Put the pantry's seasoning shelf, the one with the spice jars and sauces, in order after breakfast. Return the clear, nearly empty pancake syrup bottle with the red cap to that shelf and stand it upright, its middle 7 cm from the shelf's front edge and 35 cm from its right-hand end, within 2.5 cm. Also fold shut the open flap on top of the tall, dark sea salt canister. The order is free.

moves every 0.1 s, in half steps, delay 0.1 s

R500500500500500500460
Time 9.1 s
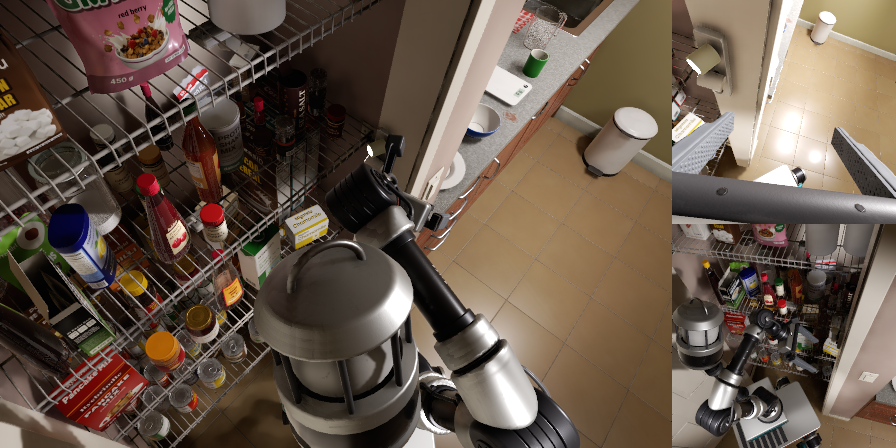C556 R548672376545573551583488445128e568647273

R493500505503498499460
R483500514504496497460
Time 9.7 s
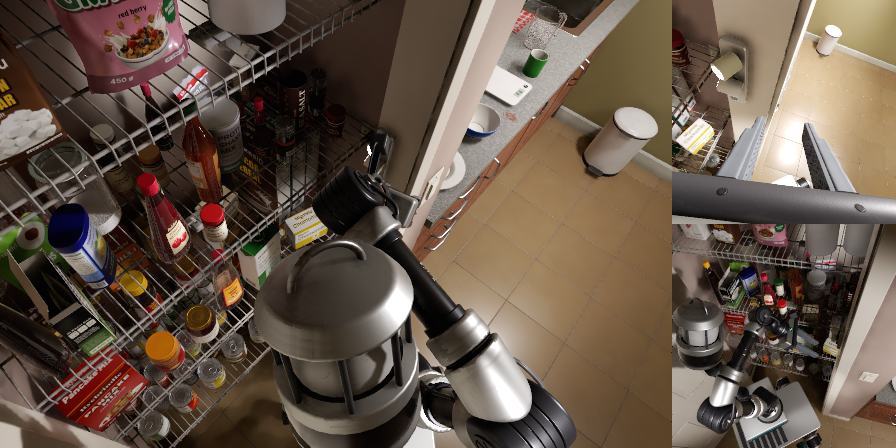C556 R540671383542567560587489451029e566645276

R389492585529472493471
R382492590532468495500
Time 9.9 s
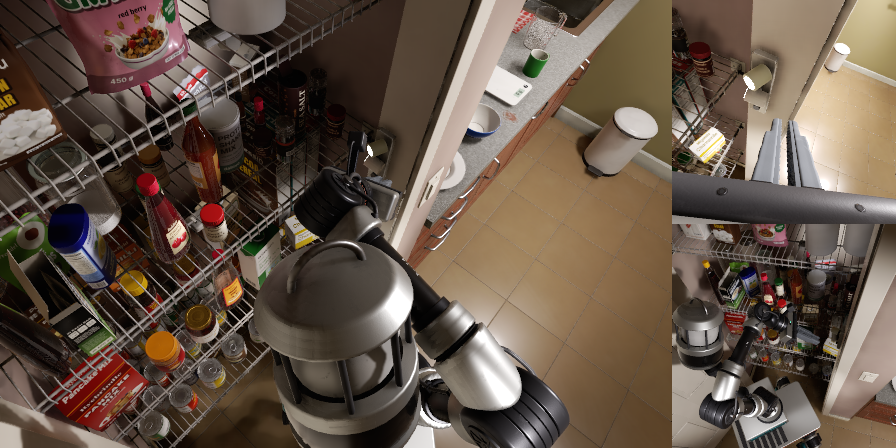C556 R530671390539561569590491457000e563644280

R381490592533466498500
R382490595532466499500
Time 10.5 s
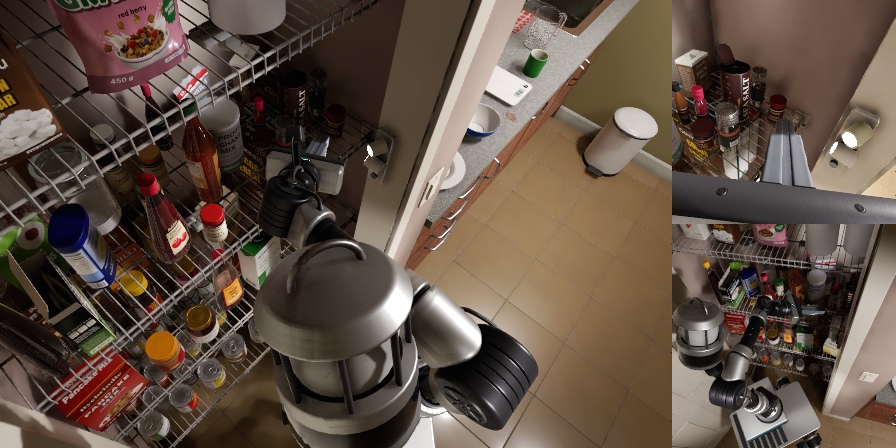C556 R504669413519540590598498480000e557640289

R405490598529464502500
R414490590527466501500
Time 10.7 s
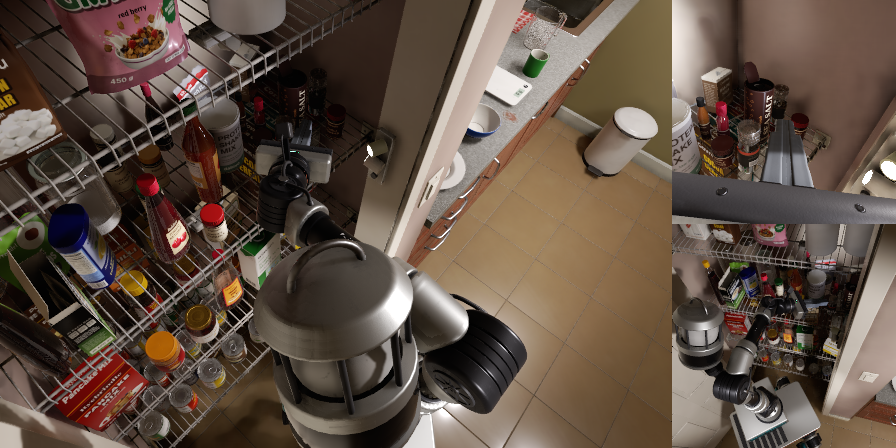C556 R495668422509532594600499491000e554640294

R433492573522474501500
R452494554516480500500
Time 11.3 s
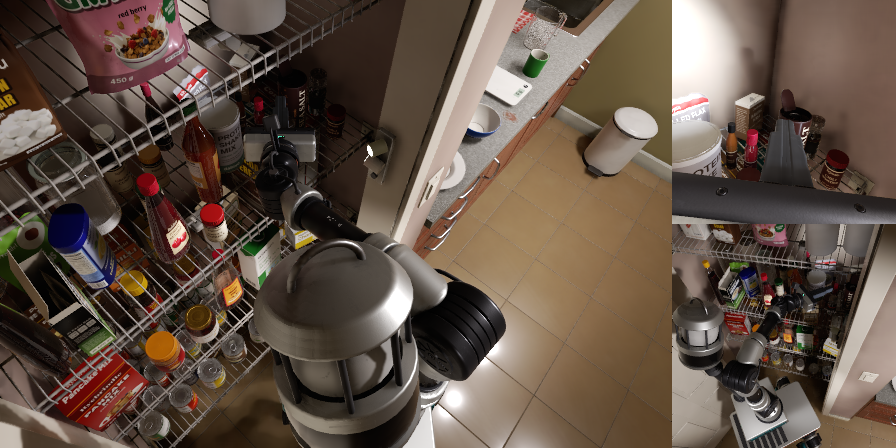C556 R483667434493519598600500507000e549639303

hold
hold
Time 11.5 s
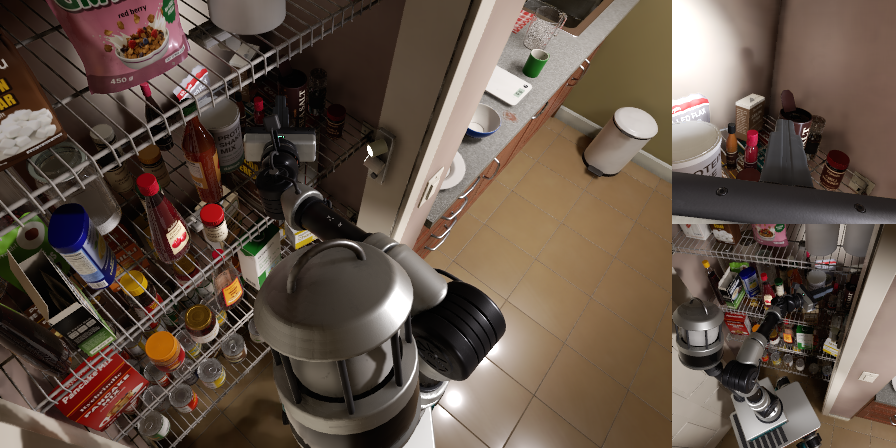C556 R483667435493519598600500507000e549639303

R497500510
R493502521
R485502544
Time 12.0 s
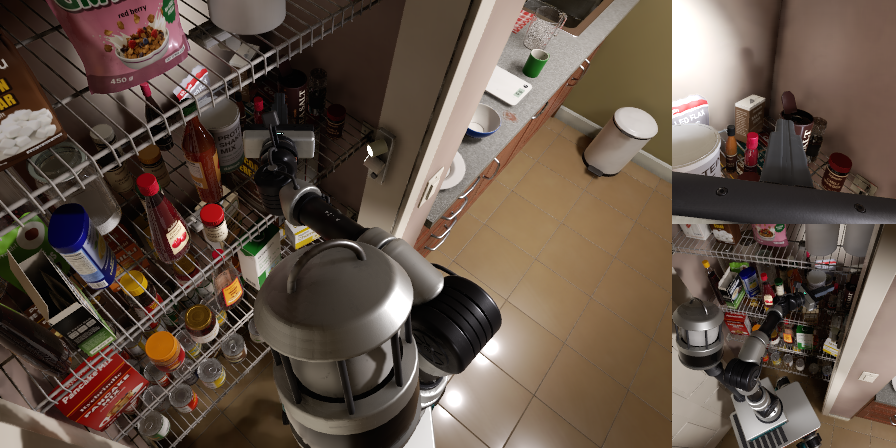C556 R481667439493519598600500507000e546639309

R465504597504500500500
R465502602
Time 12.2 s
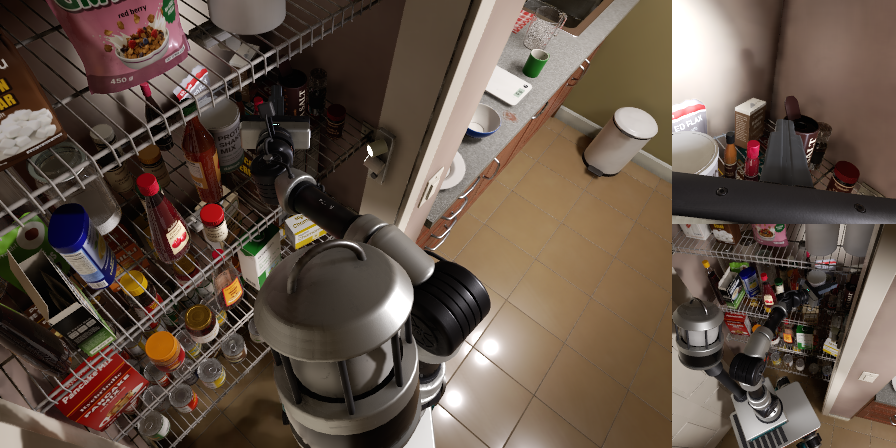C556 R479667445493518598600500507000e544639312

R466502600504500500500
R473502590
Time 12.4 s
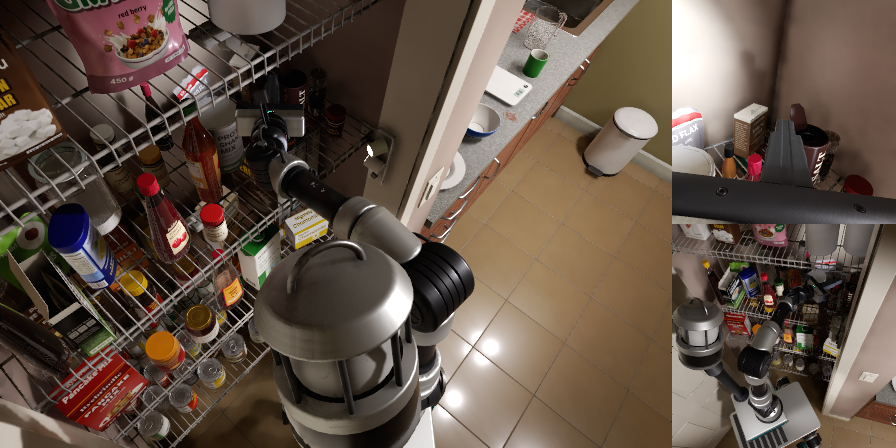C556 R475667456494517598600500507000e539641324

R479502580
R487500566
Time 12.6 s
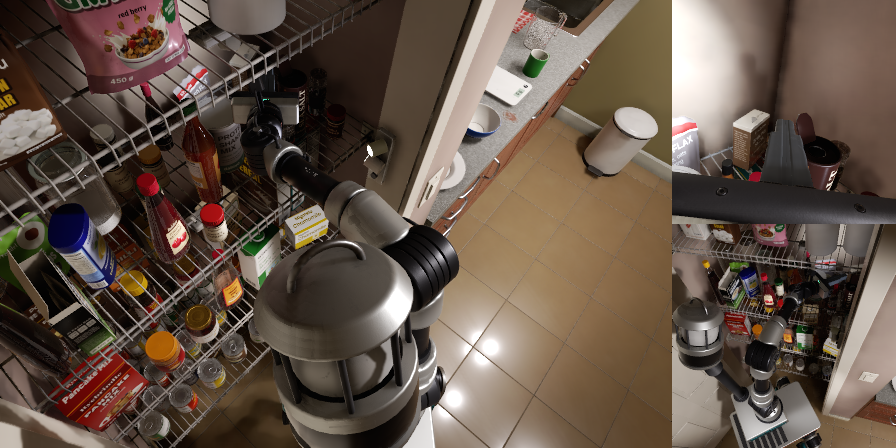C556 R473668463494517598600500506000e536643331

R494498553
R497500539
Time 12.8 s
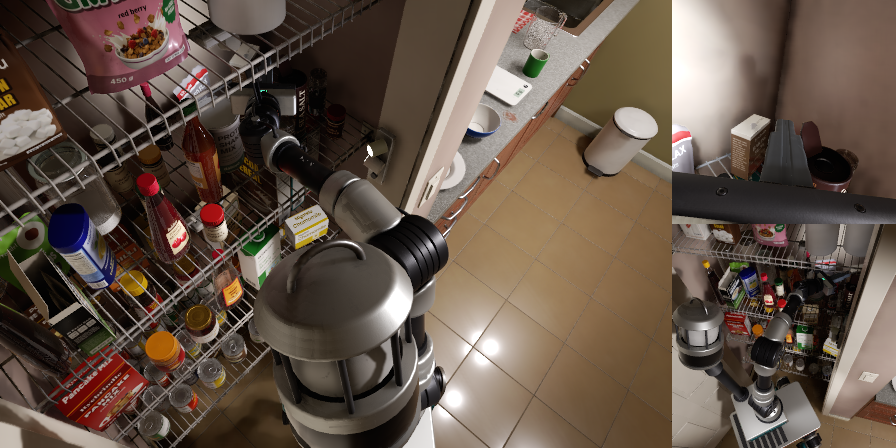C556 R472668468494516598600500506000e535644333

R500500525
R499500513
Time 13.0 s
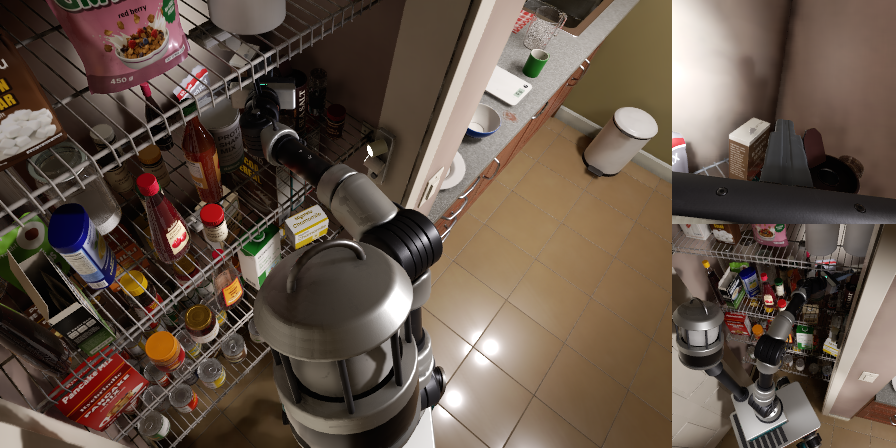C556 R472668472494516598600500507000e534645336

hold
hold
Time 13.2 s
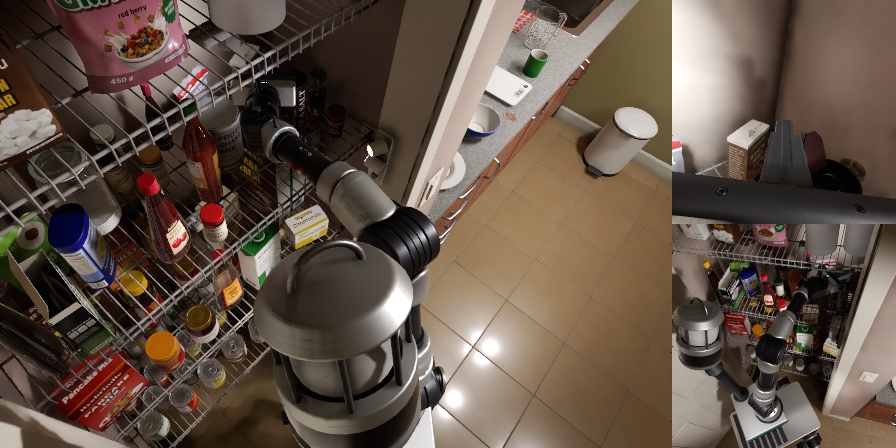C556 R472668473493516598600500507000e534646337

hold
R503498499
R506496497
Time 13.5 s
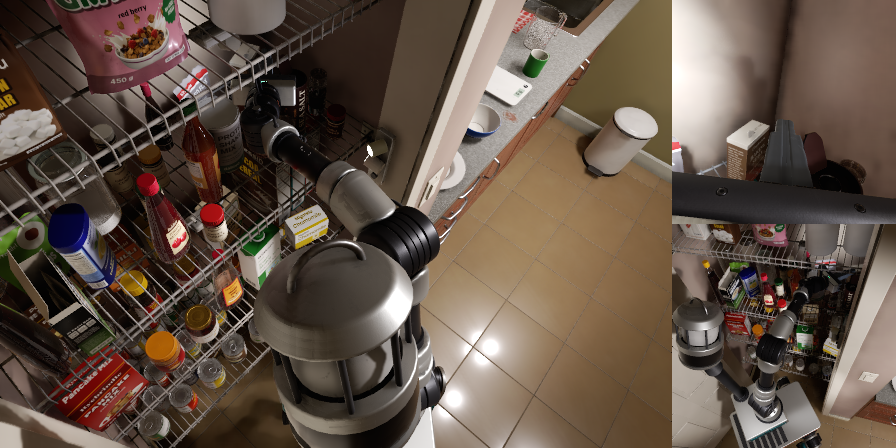C556 R472668473493516598600500507000e534646337

R514496492500502500500
R519496486
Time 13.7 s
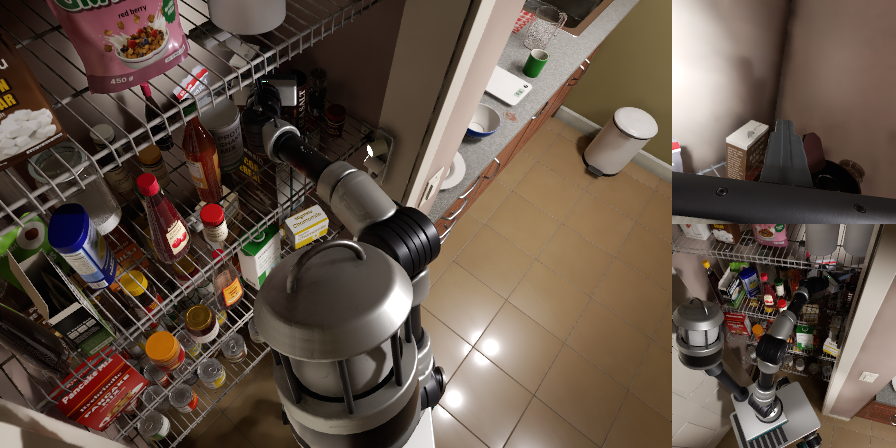C556 R472667473493516598600500507000e534646337

R526498478497502501500
R530500471496500500500
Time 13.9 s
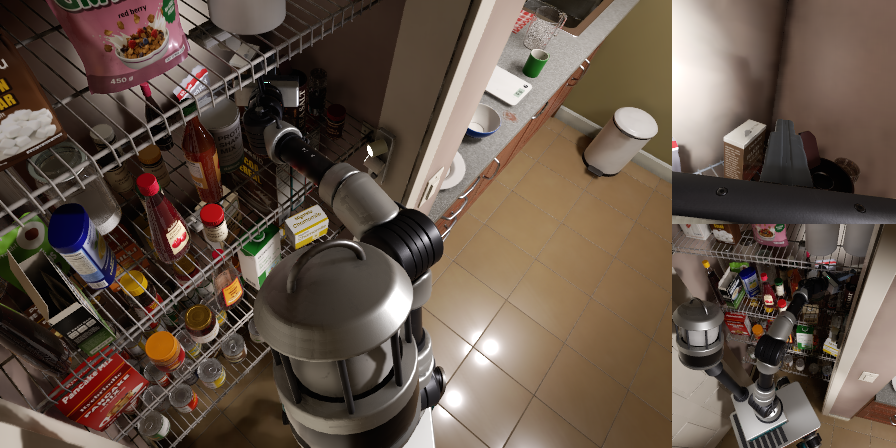C556 R474667472494516599600500506000e535645336

R532504467493500501500
R532512467489500499500
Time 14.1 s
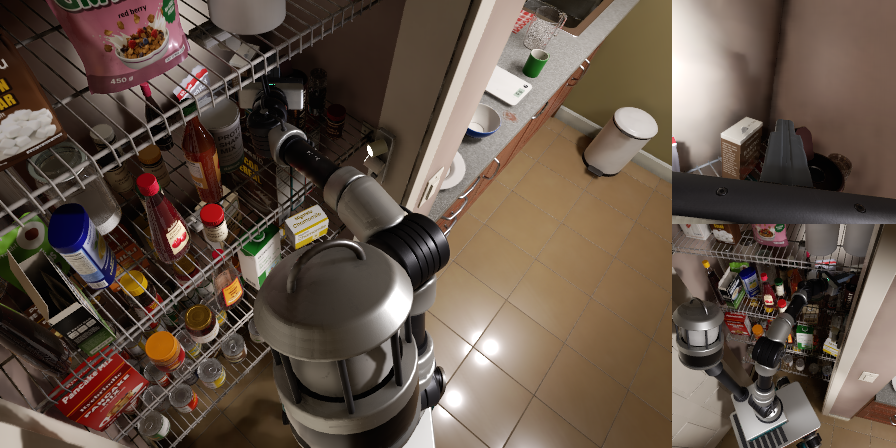C556 R477667468494518598600500506000e537643331

R529516472487500499500
R526516478487500499500
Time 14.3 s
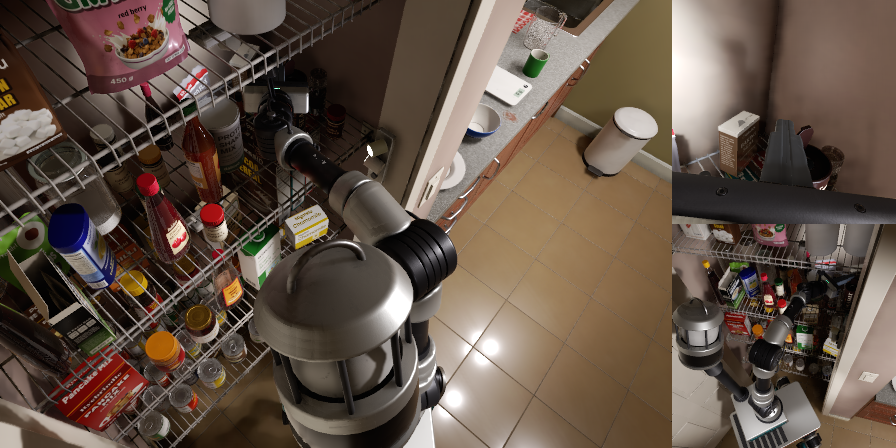C556 R480668466494521598600500506000e539642328

R520510484488500500500
R517502489491500500500
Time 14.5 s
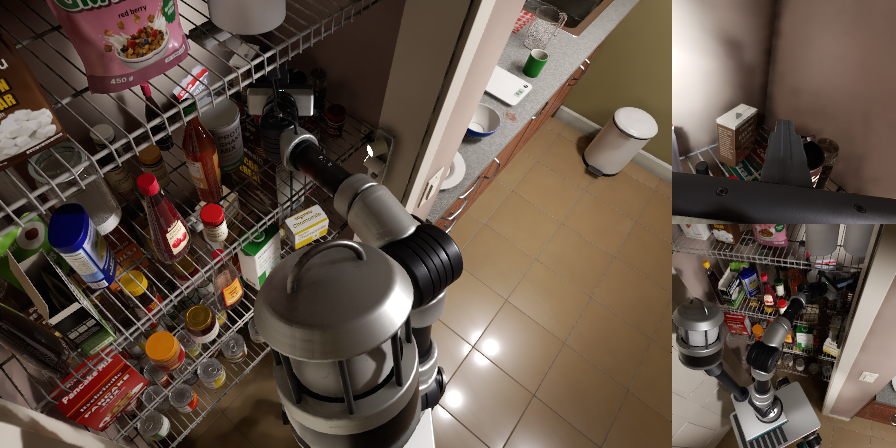C556 R481669465494524597600500506000e539642327

R518488492
R519478490
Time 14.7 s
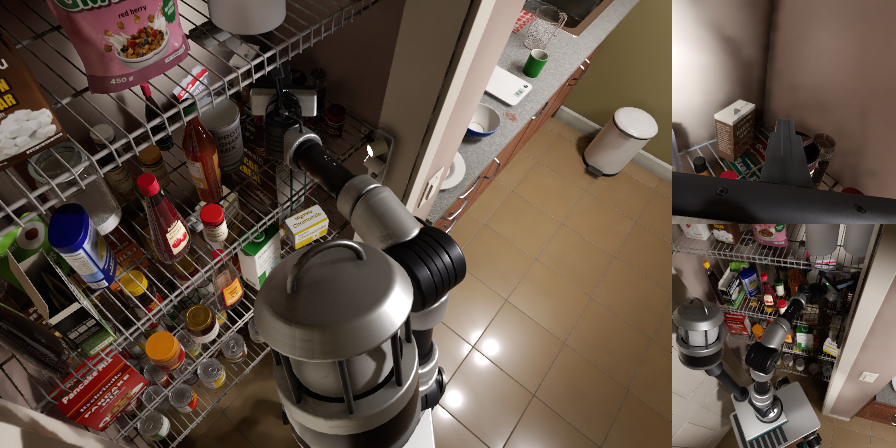C556 R483669464494527596600500506000e541641325

R527478485498500499500
R533488482496500500500
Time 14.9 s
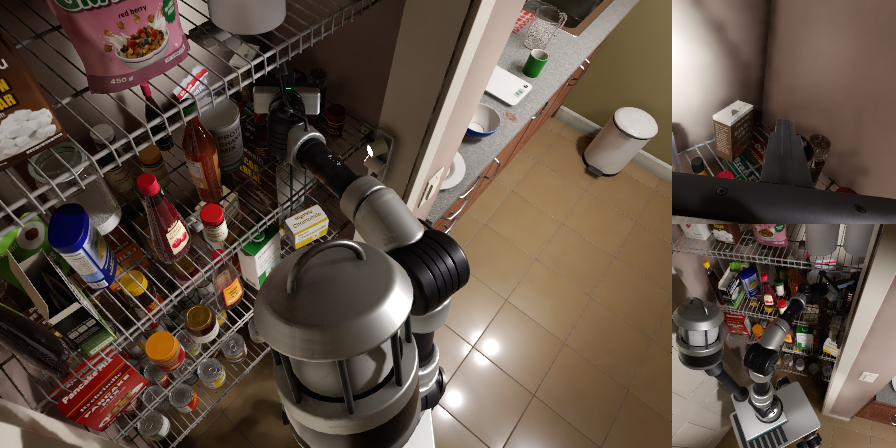C556 R485667463494527596600500506000e541641324

R533502482
R527516485
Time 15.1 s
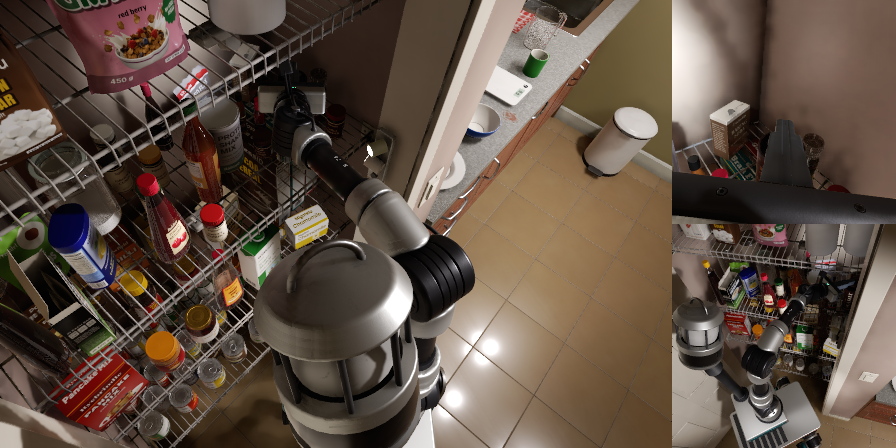C556 R488666461494528596600500506000e542640322

R515526490
R506532497
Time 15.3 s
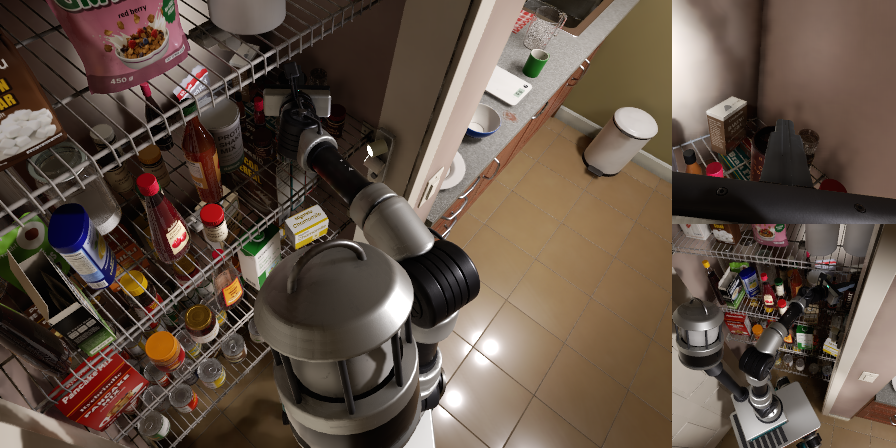C556 R490668460494529596600500506000e544640319

R503528499
R499520502
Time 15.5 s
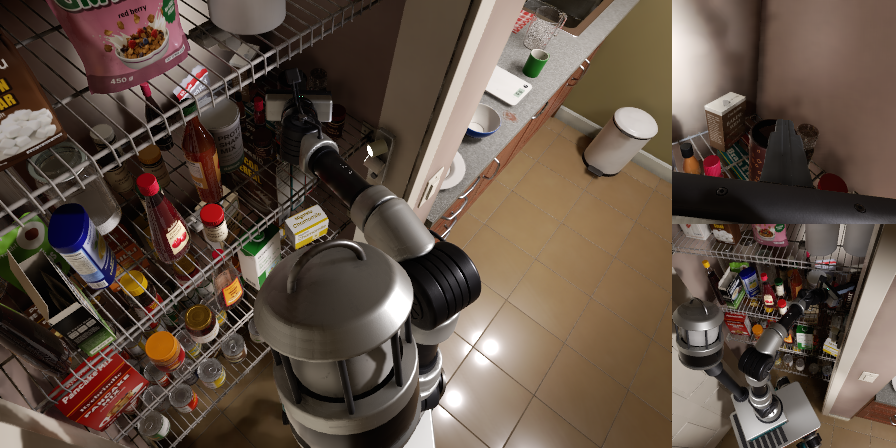C556 R490671460494529596600500506000e544640319

hold
hold
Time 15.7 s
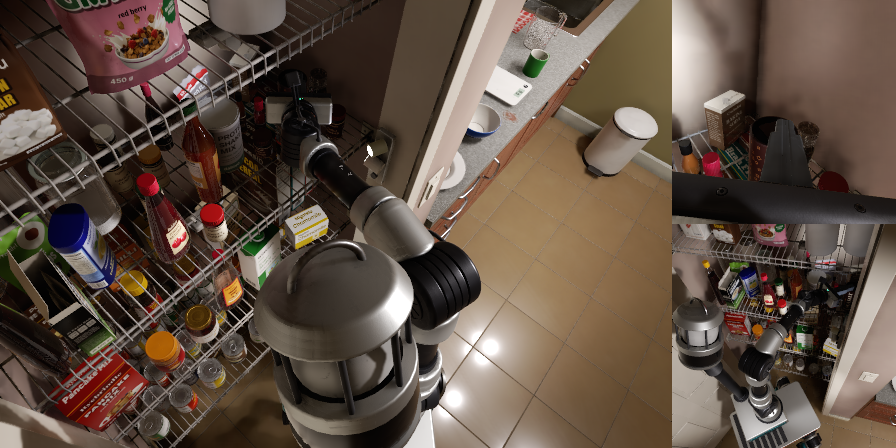C556 R490671460494528596600500506000e544640319

hold
hold
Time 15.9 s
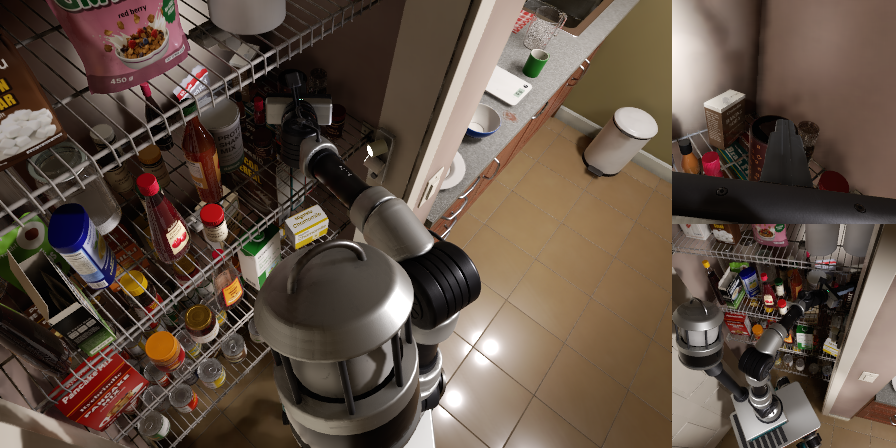C556 R490672460494528596600500506000e544640319

R499510502
R498516504
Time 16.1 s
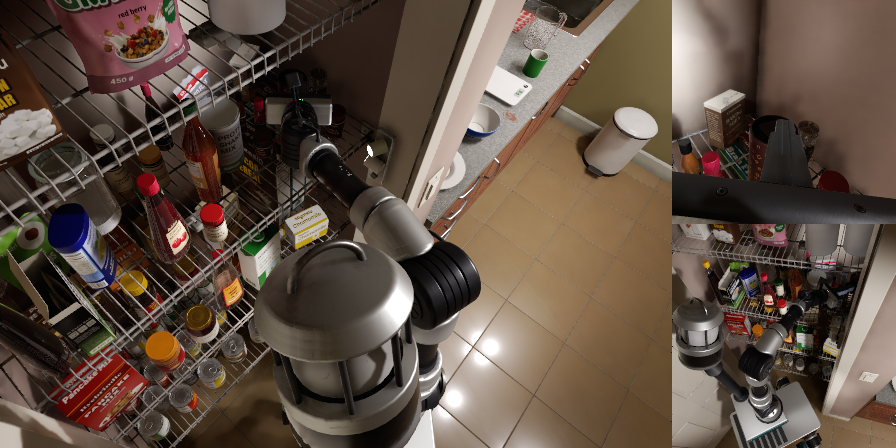C556 R490672460494528596600500506000e544640319

R497526505
R496536507
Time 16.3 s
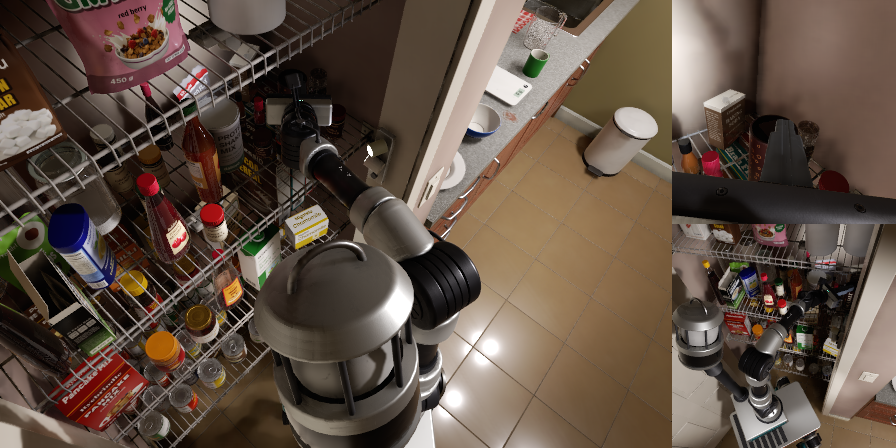C556 R490672459494528596600500506000e544640319

R495546509
R495556509
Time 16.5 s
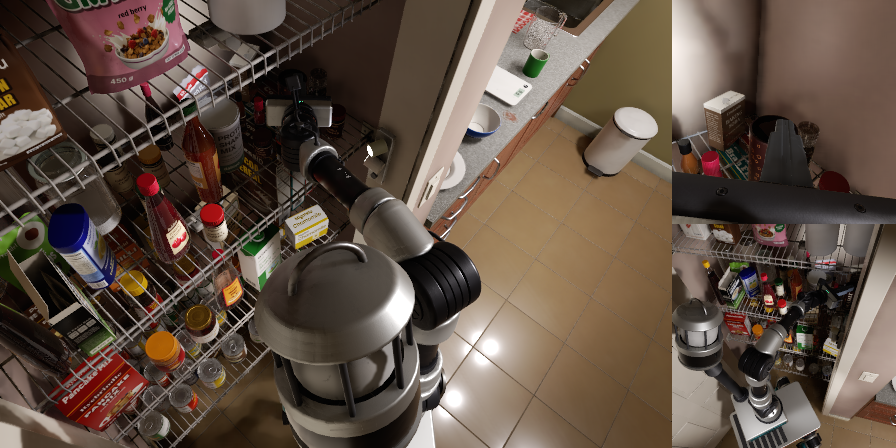C556 R490672459494525597600500506000e543640320

R494564511
R493568512
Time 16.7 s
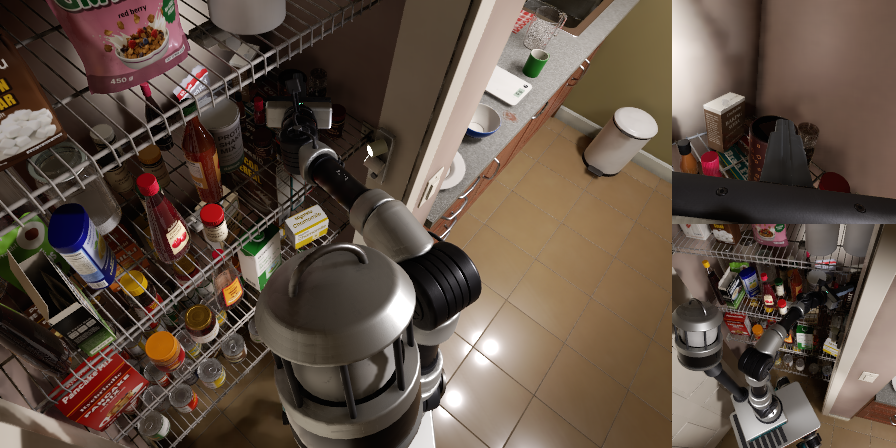C556 R490672459494524597600500506000e543640320

R493570512
hold
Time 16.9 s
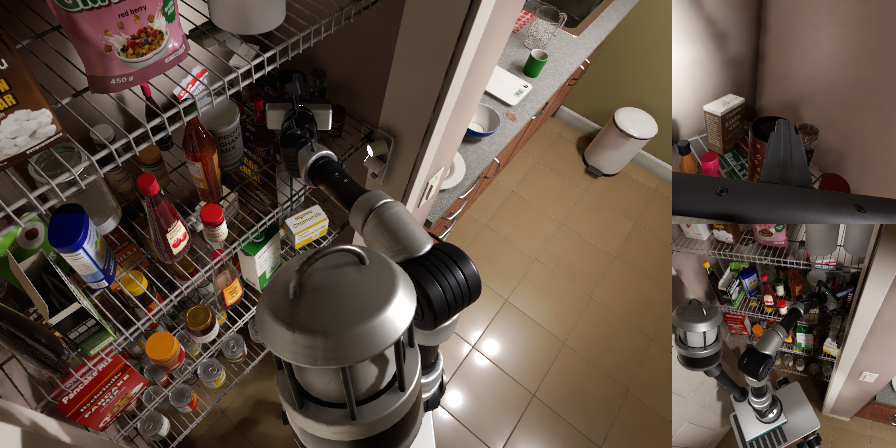C556 R490672459494522597600500506000e543640320

hold
hold
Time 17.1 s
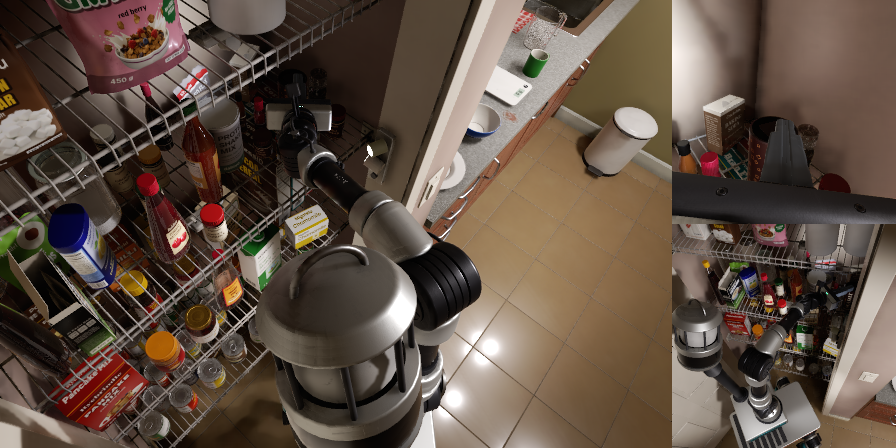C556 R490672459494521598600500506000e543640320

R494564511
R494556511
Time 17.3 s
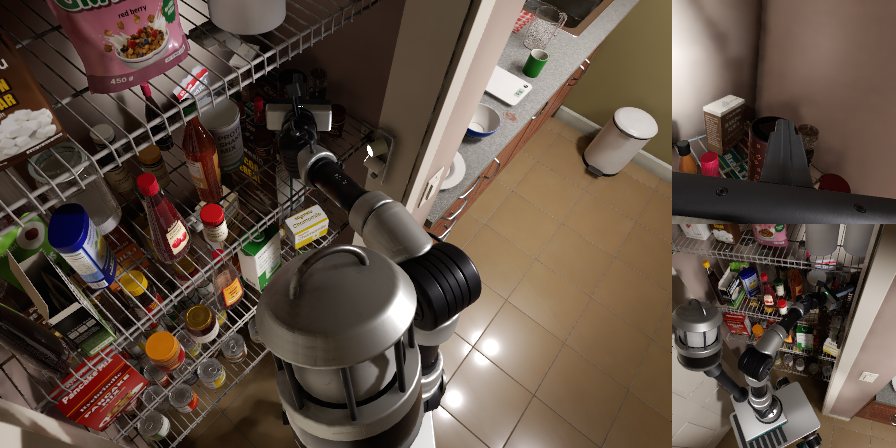C556 R490672459494521598600500506000e543640320

R496542507
R496526503
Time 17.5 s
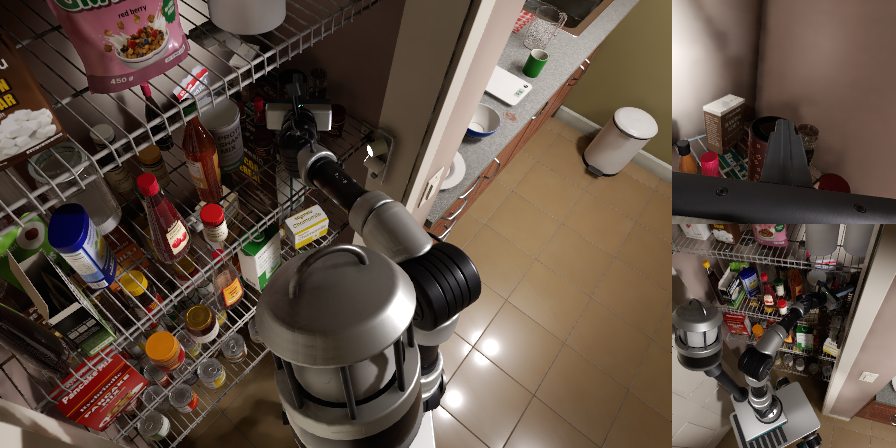C556 R490672459494522597600500506000e543640320

R498506499
R498490492
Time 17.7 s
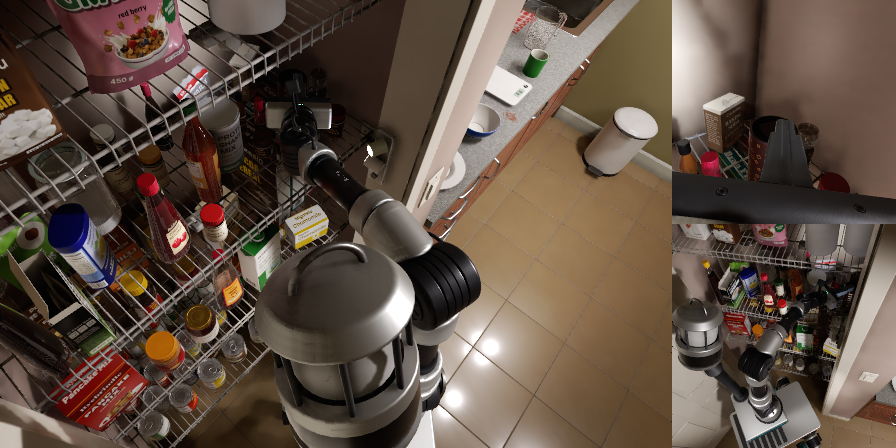C556 R490672459494525597600500506000e543640319

R499482477
R499480461496498500500
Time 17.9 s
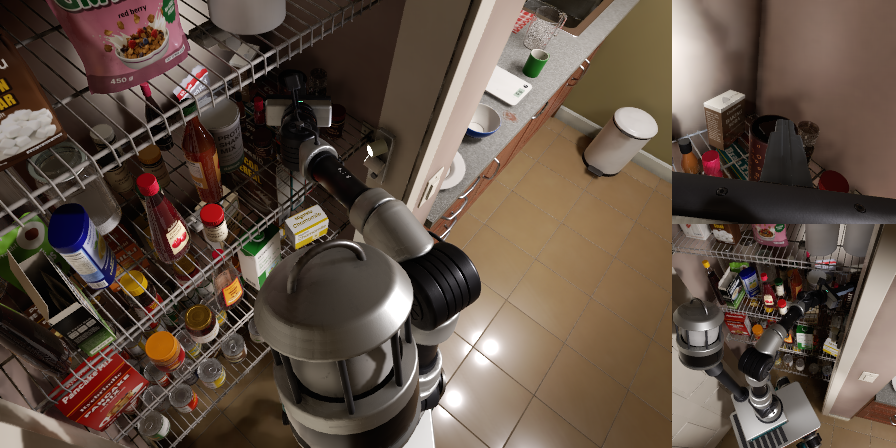C556 R490671458494528596600500506000e544640318

R501492444496496500500
R500508438494494499500
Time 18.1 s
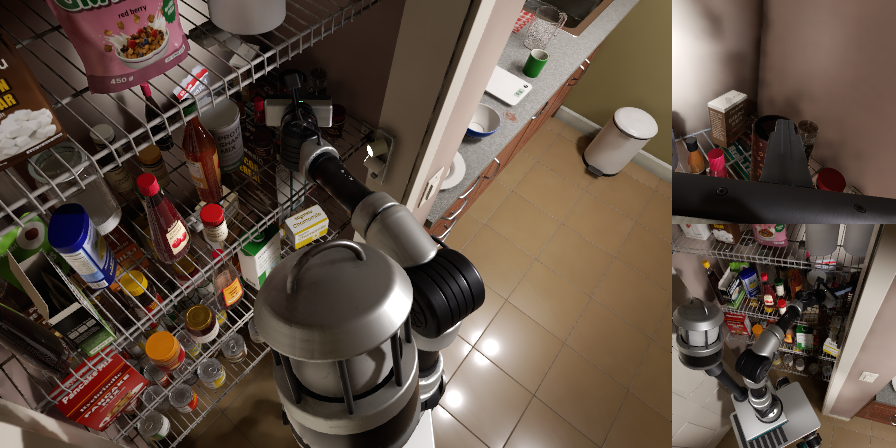C556 R490670455494529596600500507000e544640316

R499516444494494499500
R498514458494496499500
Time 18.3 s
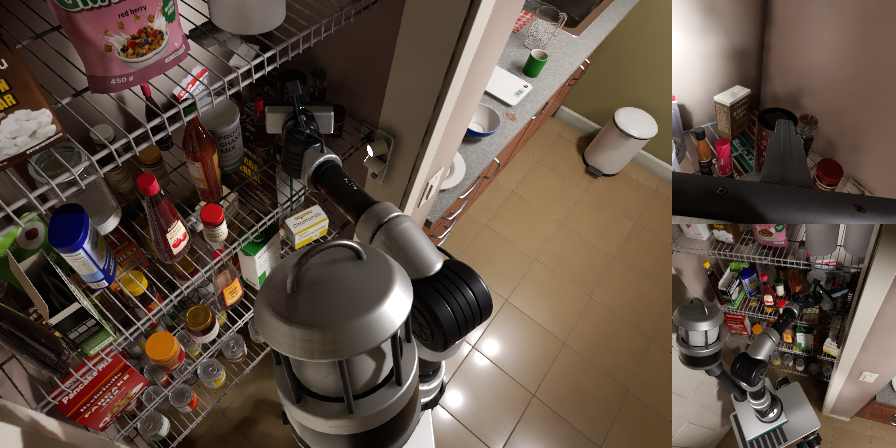C556 R490670450492530595600500509000e546639312

R500512475
hold
